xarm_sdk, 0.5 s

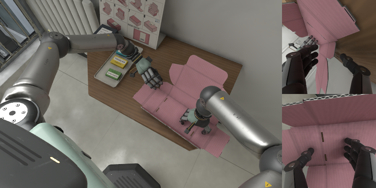R 540 -64 20, 0 1 -100, -6 100 1, 83, tips 0 -51 145, 23 49 147, 0 49 147, -23 50 147. L 597 210 56, 4 -87 -50, 75 36 -56, 60, tips 0 40 145, 23 -37 147, 0 -38 147, -23 -38 147. Base. Camera 185 -116 913, 31 35 -88, 68 -73 -6
right.set_servo_cartesian([539.8, -64.0, 20.0, 179.3, 0.3, -176.8])
right.set_gripper_position(560)
right.move_thumb(0.0, -51.3, 144.8)
right.move_index(23.0, 49.3, 146.8)
right.move_middle(0.0, 49.4, 146.9)
right.move_ring(-23.0, 50.0, 146.5)
left.set_servo_cartesian([597.1, 209.5, 55.7, -131.6, 41.2, 152.2])
left.set_gripper_position(402)
left.move_thumb(0.0, 39.6, 145.0)
left.move_index(23.0, -37.4, 146.5)
left.move_middle(0.0, -37.7, 146.6)
left.move_ring(-23.0, -37.8, 146.7)
base.move(0.0, 0.0, 0.0)

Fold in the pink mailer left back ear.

right.set_servo_cartesian([539.7, -64.3, 13.5, 179.7, 0.5, -176.9])
right.set_gripper_position(580)
right.move_thumb(0.0, -52.1, 145.0)
right.move_index(23.0, 52.3, 146.8)
right.move_middle(0.0, 51.2, 147.4)
left.set_servo_cartesian([593.1, 189.4, 46.3, -131.6, 41.3, 152.8])
left.set_gripper_position(403)
left.move_thumb(0.0, 40.1, 145.3)
left.move_index(23.0, -37.7, 146.5)
left.move_middle(0.0, -38.0, 146.8)
left.move_ring(-23.0, -38.4, 146.7)
